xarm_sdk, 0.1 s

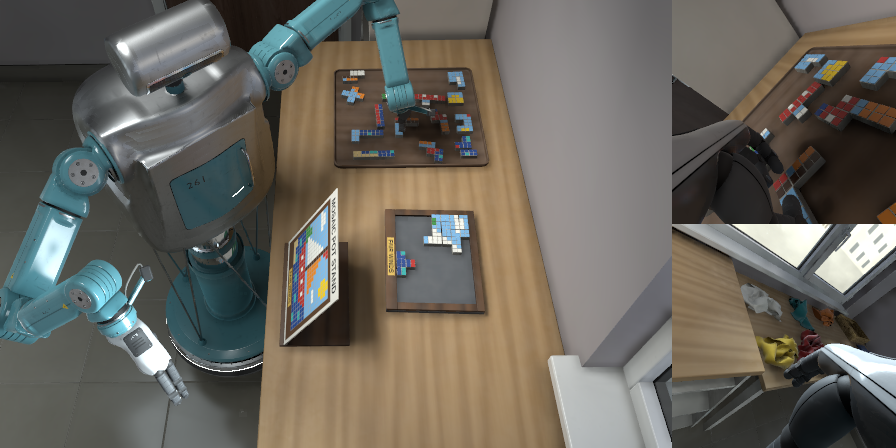R 474 -329 230, 0 0 -100, 100 0 0, 96, tips 15 -12 123, 21 106 124, 4 106 125. L 170 591 29, 1 0 -100, 68 -73 0, 17, tips 17 -25 106, 17 -69 108, 7 -43 74. Base. Camera 1015 -354 1299, -45 36 -82, 65 76 -2
right.set_servo_cartesian([473.6, -329.4, 230.2, 180.0, 0.0, 90.0])
right.set_gripper_position(850)
right.move_thumb(15.0, -12.0, 123.1)
right.move_index(21.2, 105.6, 124.3)
right.move_middle(4.0, 106.3, 125.3)
left.set_servo_cartesian([170.0, 590.7, 28.5, 179.7, -0.2, 43.1])
left.set_gripper_position(147)
left.move_thumb(16.8, -24.6, 106.4)
left.move_index(17.0, -69.1, 107.7)
left.move_middle(6.6, -43.1, 73.8)
base.move(0.0, 0.0, 0.0)

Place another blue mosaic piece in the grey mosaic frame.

right.set_servo_cartesian([473.9, -329.7, 230.1, 180.0, 0.0, 90.0])
left.set_servo_cartesian([165.3, 607.9, 22.5, 180.2, -0.1, 47.1])
left.set_gripper_position(151)
left.move_thumb(17.0, -24.0, 106.8)
left.move_index(16.6, -69.6, 107.7)
left.move_middle(6.6, -43.2, 73.9)
base.move(-0.1, 0.0, 0.0)
